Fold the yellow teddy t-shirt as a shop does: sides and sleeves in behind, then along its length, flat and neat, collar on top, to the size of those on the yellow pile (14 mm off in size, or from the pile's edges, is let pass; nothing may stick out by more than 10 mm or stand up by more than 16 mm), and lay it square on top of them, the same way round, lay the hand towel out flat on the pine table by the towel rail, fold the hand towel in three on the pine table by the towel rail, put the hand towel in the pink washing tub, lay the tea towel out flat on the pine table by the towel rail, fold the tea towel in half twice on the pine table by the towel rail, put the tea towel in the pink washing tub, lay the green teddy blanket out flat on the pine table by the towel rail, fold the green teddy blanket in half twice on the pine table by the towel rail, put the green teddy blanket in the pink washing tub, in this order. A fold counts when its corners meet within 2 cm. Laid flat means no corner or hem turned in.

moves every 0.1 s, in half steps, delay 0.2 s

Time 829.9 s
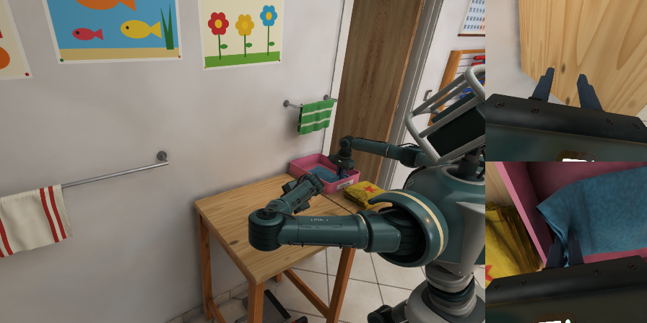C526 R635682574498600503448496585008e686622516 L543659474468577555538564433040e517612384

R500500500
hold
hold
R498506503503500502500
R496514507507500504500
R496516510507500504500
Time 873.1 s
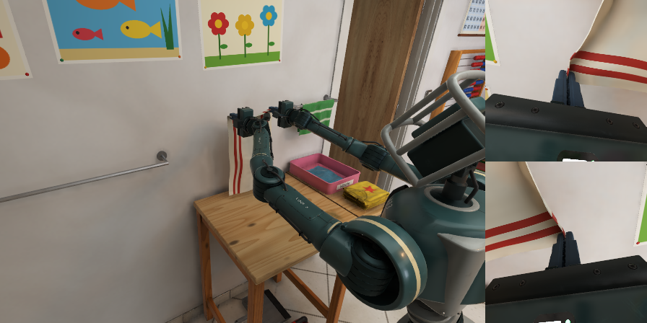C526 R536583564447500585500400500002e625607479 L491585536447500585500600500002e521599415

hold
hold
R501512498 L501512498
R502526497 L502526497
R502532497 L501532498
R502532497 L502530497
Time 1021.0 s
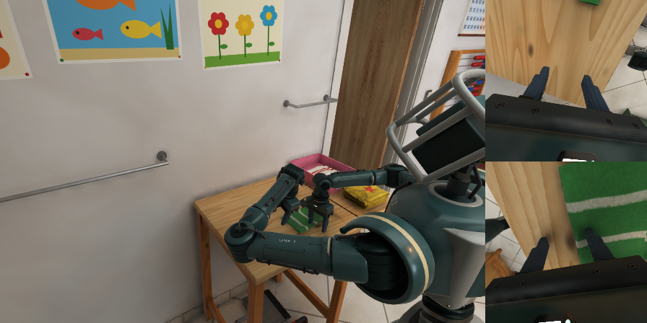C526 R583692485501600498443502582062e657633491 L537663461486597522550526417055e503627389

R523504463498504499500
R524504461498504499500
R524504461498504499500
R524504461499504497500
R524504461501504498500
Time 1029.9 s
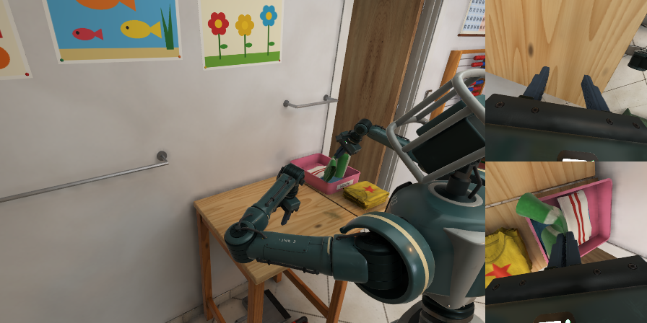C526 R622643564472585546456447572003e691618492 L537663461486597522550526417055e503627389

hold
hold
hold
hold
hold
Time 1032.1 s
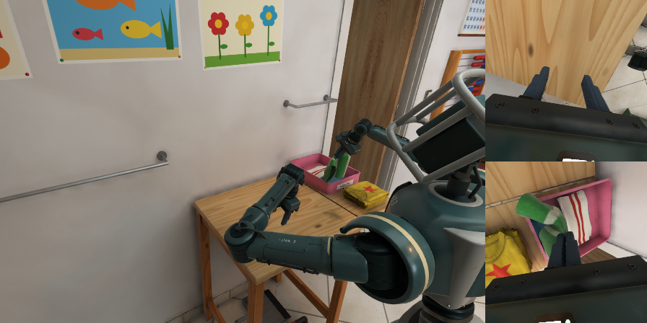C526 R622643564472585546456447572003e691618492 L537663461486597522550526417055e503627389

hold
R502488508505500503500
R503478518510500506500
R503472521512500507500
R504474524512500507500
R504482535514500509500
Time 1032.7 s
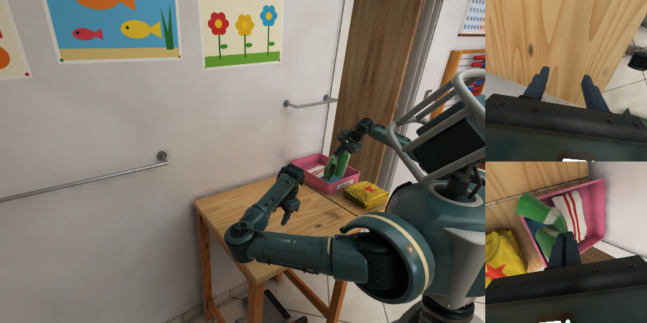C526 R622639567470581550458441569003e692617491 L537663461486597522550526417055e503627389

R502494549515500510500
R498498556515500510500
R498498556515500510500
R498496556517500511500
R501498555517500511500
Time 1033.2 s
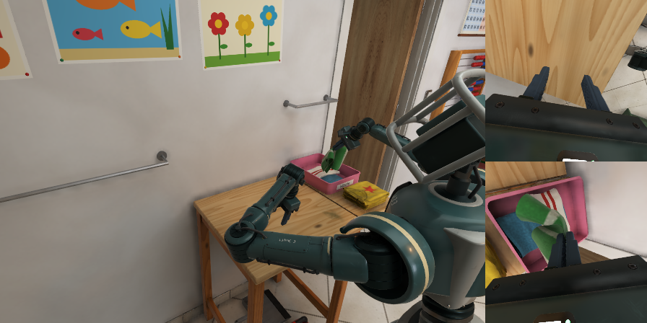C526 R623636578464572559463431561003e691618492 L537663461486597522550526417055e503627389

R496502552514500509500
R492506550512500507500
R490508550512500507500
R490508550512500507500
R491506549512500507500
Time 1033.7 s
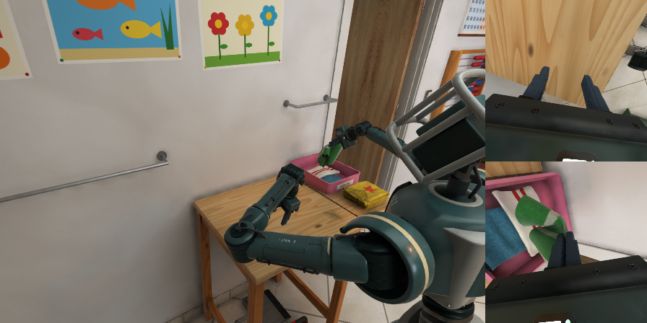C526 R622637592459561568469421552003e685620493 L537663461486597522550526417055e503627389

R490508546511500505500
R488514537508500505500
R487518528507500504500
R488520523505500503500
R487518520503500502500
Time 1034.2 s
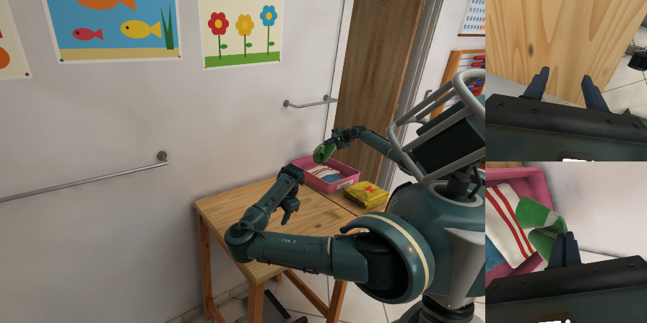C526 R619640604455552573473415545003e673620495 L537663461486597522550526417055e503627389

R490512512
R497504505
hold
hold
hold
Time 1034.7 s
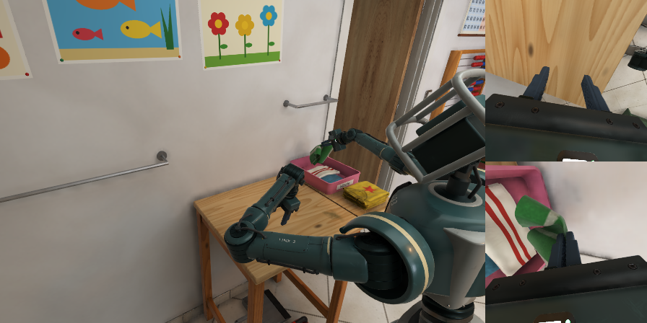C526 R617644607455550574474414543003e663619495 L537663461486597522550526417055e503627389

hold
hold
hold
hold
R500500500502500501500
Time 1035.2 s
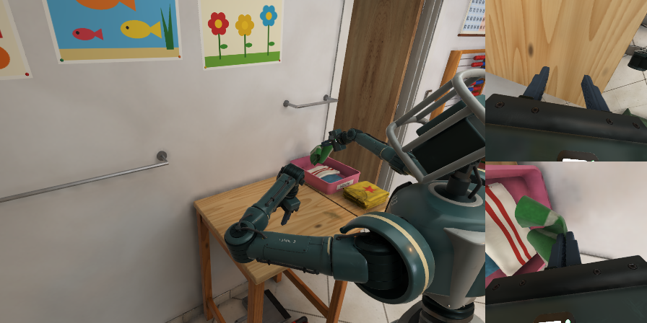C526 R617644607455550574474414543003e663619495 L537663461486597522550526417055e503627389

hold
hold
hold
hold
hold
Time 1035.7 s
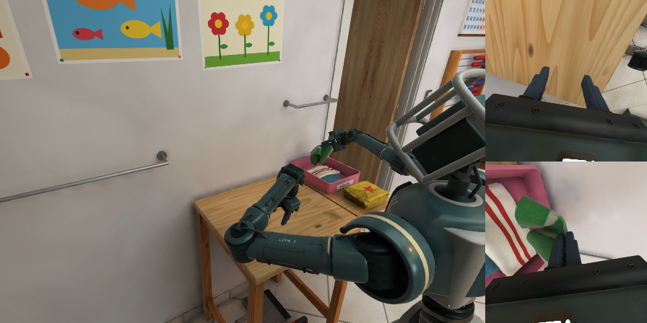C526 R617644607455550574474413543003e664619495 L537663461486597522550526417055e503627389

hold
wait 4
R504512493493500496500
R509522486488500493500
R511528483486500491500
R511528483485500490500
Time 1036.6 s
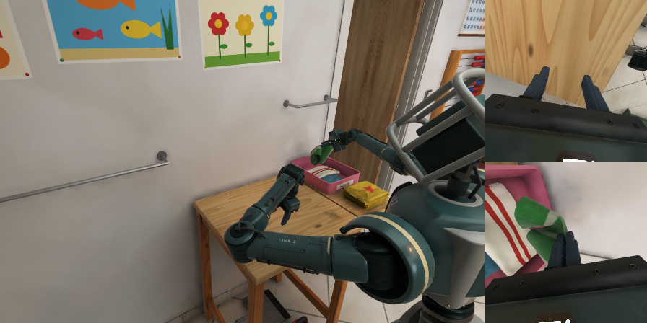C526 R617645607455552573473414544003e664619495 L537663461486597522550526417055e503627389

R513528480483500489500
R513524475481500488500
R517526473480500487500
R516524475481500488500
R516526475481500488500
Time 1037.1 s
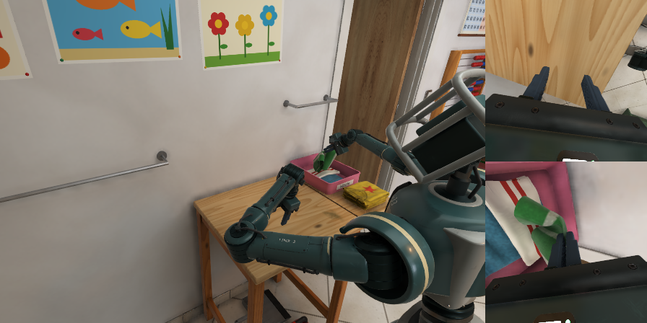C526 R621652602461566564466425556003e666619495 L537663461486597522550526417055e503627389

R515526476483500489500
R515526476485500490500
R515526476483500489500
R515526476483500489500
R511522479485500490500
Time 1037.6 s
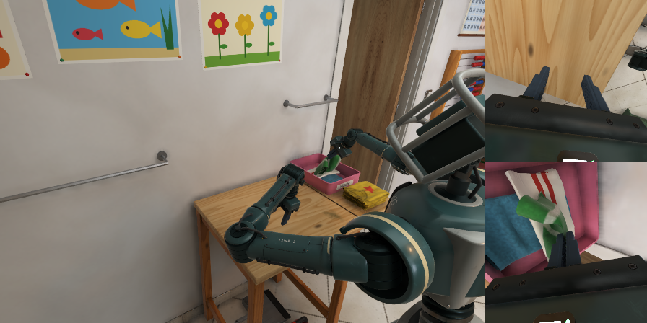C526 R624659595468579553459438567003e666619495 L537663461486597522550526417055e503627389

R509516486
R502504494497500498500
hold
hold
R499500502
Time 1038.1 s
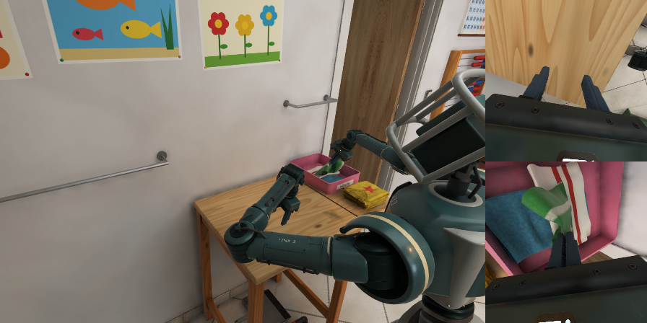C526 R627664591473586544455448573003e664619495 L537663461486597522550526417055e503627389

hold
hold
hold
hold
R506510490495500497500
R513520482490500494500
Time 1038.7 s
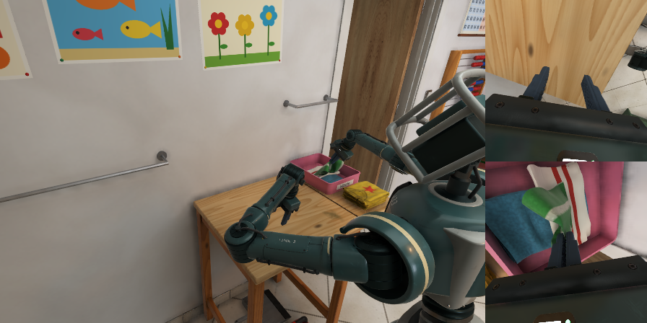C526 R627664591473586544455448573003e663618495 L537663461486597522550526417055e503627389

R516526479488500493500
R513526480487500494500
R514526478487500494500
R514524478488500493500
R517528477486500491500
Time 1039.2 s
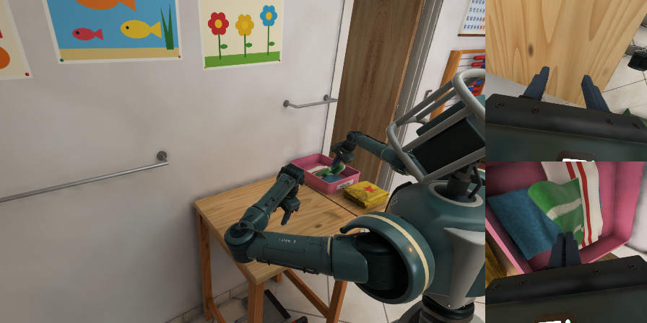C526 R630669587477590537453457577003e664619495 L537663461486597522550526417055e503627389

R515530476486500491500
R515530476488500493500
R517530477490500494500
R510520488493500496500
R503508495
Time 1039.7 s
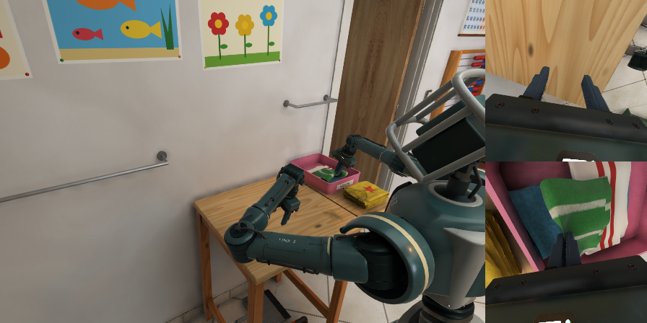C526 R633676581484595526450469581003e664621494 L537663461486597522550526417055e503627389

hold
hold
hold
hold
R504510493497500498500
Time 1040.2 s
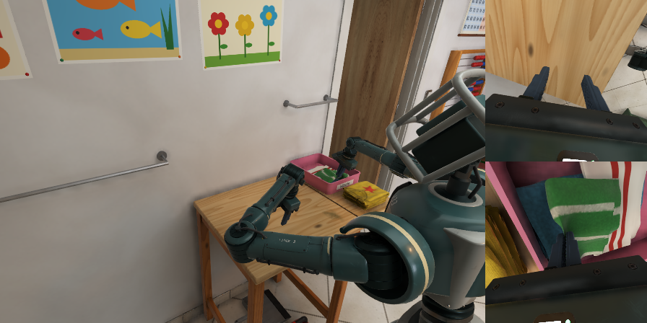C526 R635679579485596523450472582003e664622494 L537663461486597522550526417055e503627389

R509518486493500496500
R509520486
R505514492497500498500
R504512493
R500508496498500499500
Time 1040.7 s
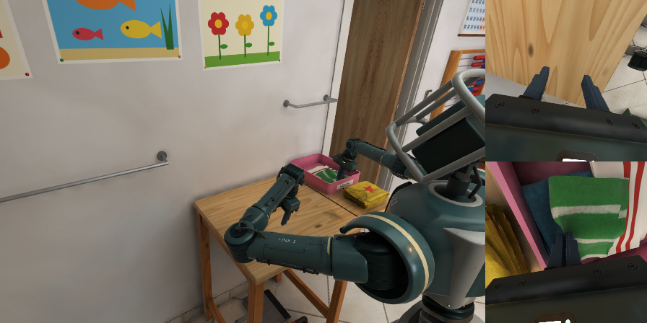C526 R636682577487597521449476583003e665624494 L537663461486597522550526417055e503627389

R502506497
hold
hold
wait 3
R498498503500500500506
R496496507502500501516
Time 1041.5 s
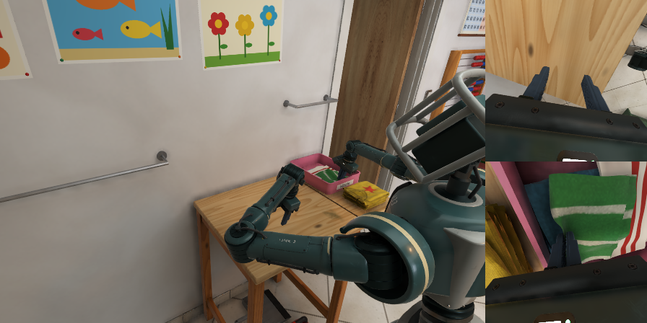C526 R636684576488597520449477583003e665625494 L537663461486597522550526417055e503627389

R496494507
R497494508502500501512
R496490507503500502500
R497486505503500502505
R501484503503500502500
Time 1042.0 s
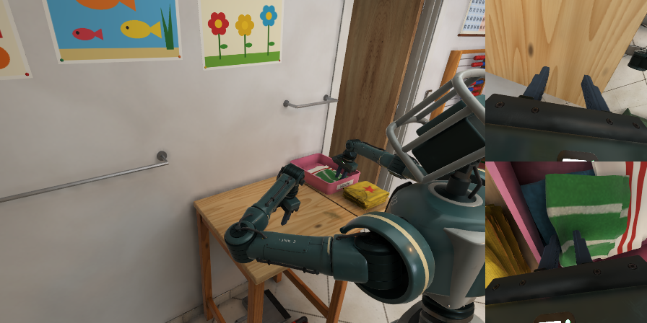C526 R636683578487597520449476583025e662623494 L537663461486597522550526417055e503627389

R499480502503500502505e529494502
R499472502505500503500e536492503
R498462503505500503505e528492501
R497458505507500504500
R497458505507500504508
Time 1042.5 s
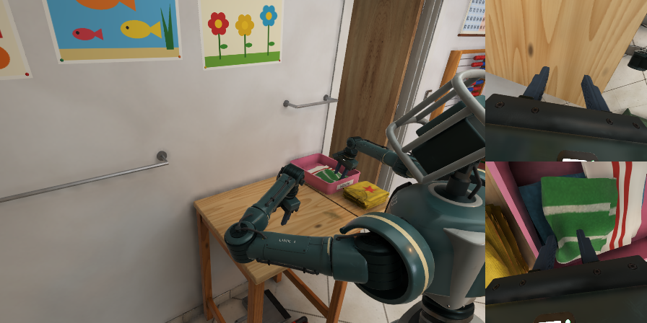C526 R635677579485596524450472582035e668622494 L537663461486597522550526417055e503627389

R497454505505500503500
R497448505505500503508
R497444505505500503500
R498446503505500503500
R498468503
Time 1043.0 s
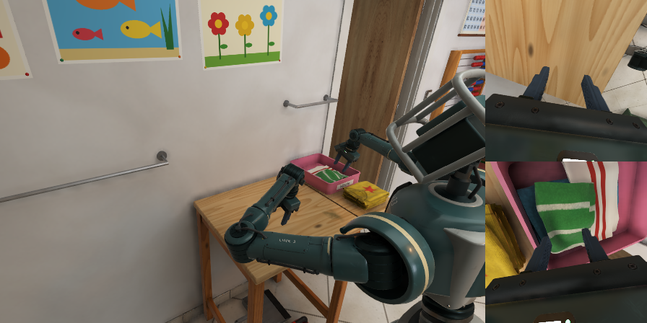C526 R634665580482594530451465580056e674619495 L537663461486597522550526417055e503627389

R499488502502500501500
hold
R500502500
hold
hold
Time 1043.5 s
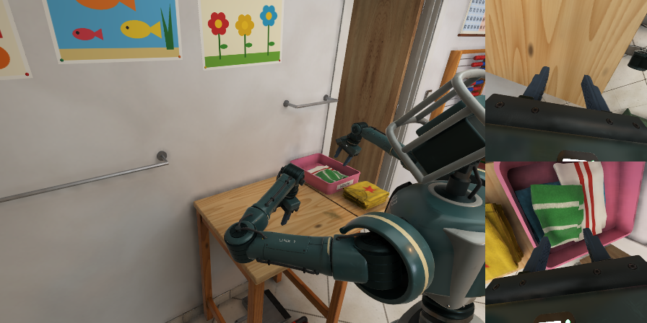C526 R634657581481593532452462579056e675617495 L537663461486597522550526417055e503627389

hold
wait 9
R486496482500500500503
R470492465500500500506
R464492456
R465492454500500500503
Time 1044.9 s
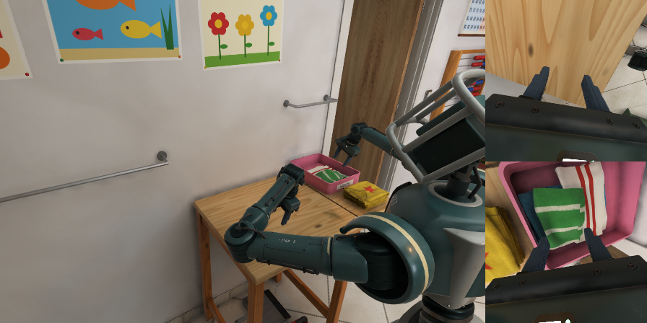C526 R632657578481593532452463579062e676618495 L537663461486597522550526417055e503627389

R468494449498500499500
R470494443498500499503e524502496
R469496440e521502497
R471496444497500501500e513502499
R482498465
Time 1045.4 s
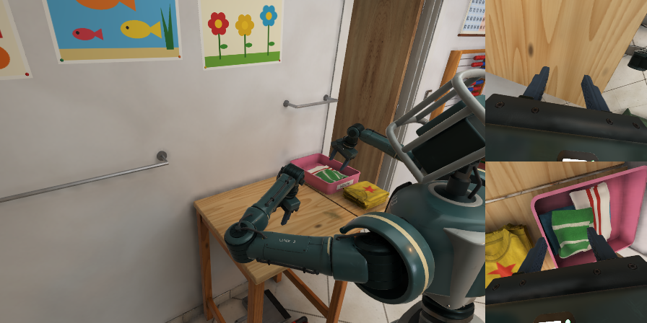C526 R623655564481593532452463579068e683620493 L537663461486597522550526417055e503627389

R493498489498500499500
hold
hold
R494500468500500500504 L502496494502500501506
R487498435500500500508 L501492487502500501512
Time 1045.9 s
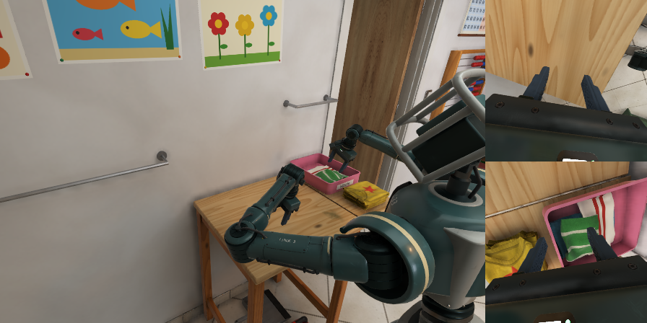C526 R619654558482593531452464580068e685620493 L537663461486597522550526417055e503627389

R485498419498500499500 L501490484503500502500
R483498421498500499512 L502490485503500502508
R485498422 L504492486
R485498422498500499506 L502492485502500501506
R485498422 L502492485503500502500
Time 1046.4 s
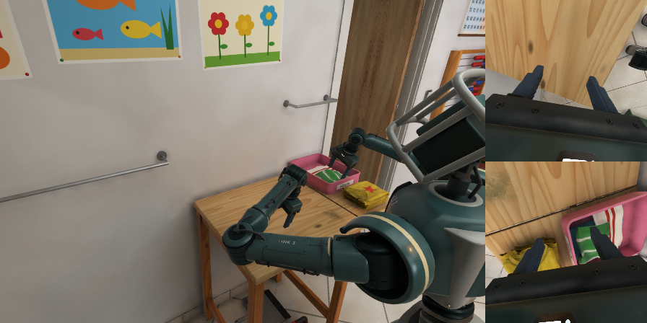C526 R616654541482593531451464580080e690622491 L537661458485596524550529418074e502626387

R482498423498500499504 L502492485503500502505
R485500422 L502492485
R486502420498500499504 L502492485502500501505
R488502422e502498501 L502490485
R485500422499498502504 L502490485502500501505
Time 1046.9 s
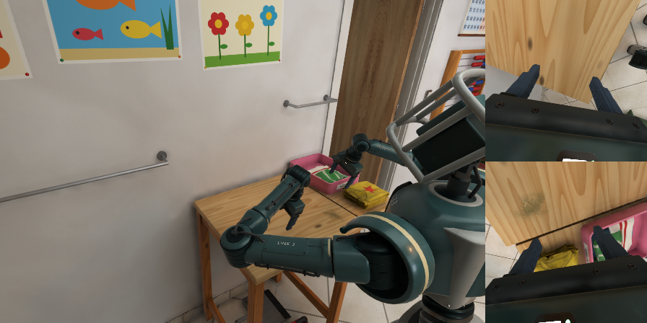C526 R612653520482594530451465580091e692623490 L538658454484595527549531419089e501626384

R487500423 L502492485502500501500
R488502422498500499504 L502492485502500501505
R488502422 L502492485502500501500
R488500429500500500500 L502492485502500501500
R493500455 L502494489
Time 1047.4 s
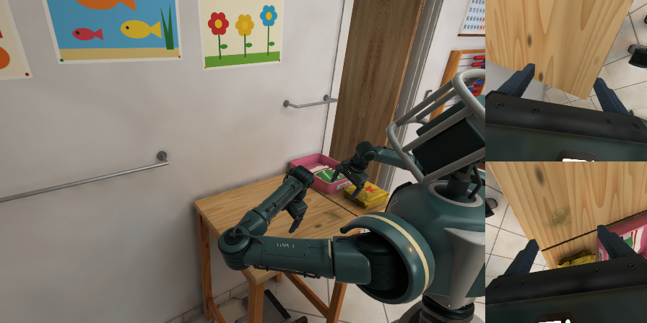C526 R608654498482594529451466580100e690624491 L539656450483594528549533419100e500625382

hold
hold
hold
hold
hold
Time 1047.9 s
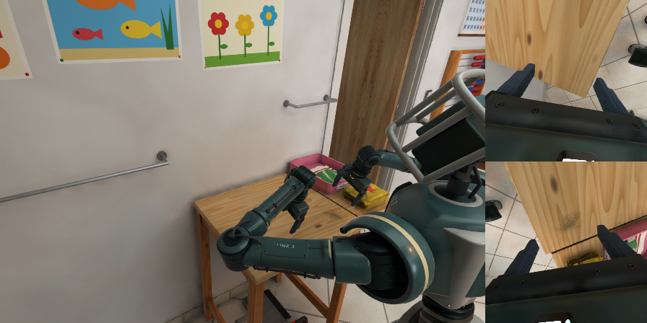C526 R607654490482594529451466580100e686625492 L539655448482594529549534420100e499625380

hold
hold
hold
hold
hold
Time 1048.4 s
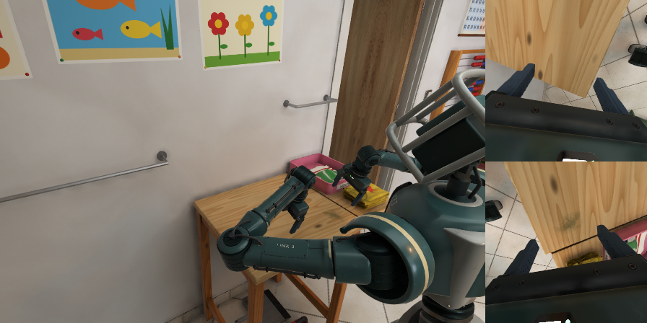C526 R607654491482594529451466580100e686625492 L539655448482594529549534420100e499625380

hold
hold
hold
hold
hold
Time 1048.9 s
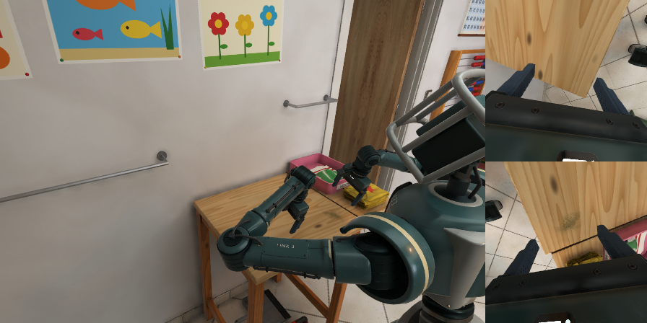C526 R607654491482594529451466580100e686625492 L539655448482594529549534420100e499625380

done
